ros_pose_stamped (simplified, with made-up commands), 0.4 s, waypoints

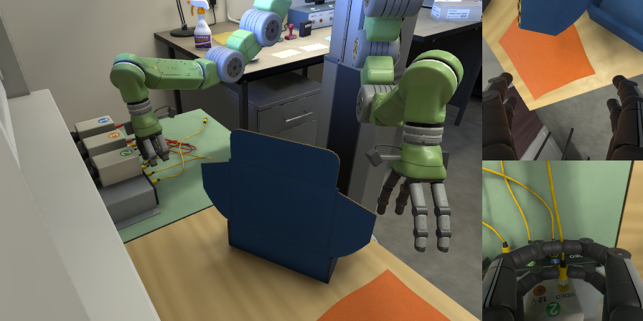R 618 -61 88, -6 17 -98, -2 98 18, 0, tips 18 -5 129, 18 4 129, -18 11 128, -18 -11 129. L 351 519 175, 22 26 -94, -48 -81 -34, 126, tips 18 74 147, 18 -74 147, -18 -74 147, -18 74 147. Base. Camera 838 743 619, -44 -71 -55, -84 54 -2
right_pose: {position: {x: 0.6177, y: -0.0611, z: 0.0876}, orientation: {x: 0.014, y: -0.996, z: -0.088, w: 0.029}}
right_gripper: {position: 0.0000}
right_thumb: {thumb_x: 0.0182, thumb_y: -0.0050, thumb_z: 0.1288}
right_index: {index_x: 0.0184, index_y: 0.0042, index_z: 0.1288}
right_middle: {middle_x: -0.0184, middle_y: 0.0107, middle_z: 0.1283}
right_ring: {ring_x: -0.0184, ring_y: -0.0106, ring_z: 0.1286}
left_pose: {position: {x: 0.3507, y: 0.5191, z: 0.1745}, orientation: {x: -0.948, y: 0.265, z: -0.071, w: 0.158}}
left_gripper: {position: 0.1261}
left_thumb: {thumb_x: 0.0184, thumb_y: 0.0740, thumb_z: 0.1466}
left_index: {index_x: 0.0184, index_y: -0.0741, index_z: 0.1465}
left_middle: {middle_x: -0.0184, middle_y: -0.0741, middle_z: 0.1465}
left_ring: {ring_x: -0.0184, ring_y: 0.0741, ring_z: 0.1465}
base: {forward: 0.0000, left: 0.0000, turn_left: 0.000}

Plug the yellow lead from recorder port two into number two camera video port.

right_pose: {position: {x: 0.6357, y: -0.0613, z: 0.0889}, orientation: {x: 0.014, y: -0.996, z: -0.087, w: 0.027}}
right_thumb: {thumb_x: 0.0183, thumb_y: 0.0116, thumb_z: 0.1154}
right_index: {index_x: 0.0184, index_y: -0.0213, index_z: 0.1076}
right_middle: {middle_x: -0.0184, middle_y: -0.0159, middle_z: 0.1091}
right_ring: {ring_x: -0.0184, ring_y: 0.0157, ring_z: 0.1092}
left_pose: {position: {x: 0.3503, y: 0.5192, z: 0.1746}, orientation: {x: -0.948, y: 0.265, z: -0.071, w: 0.158}}
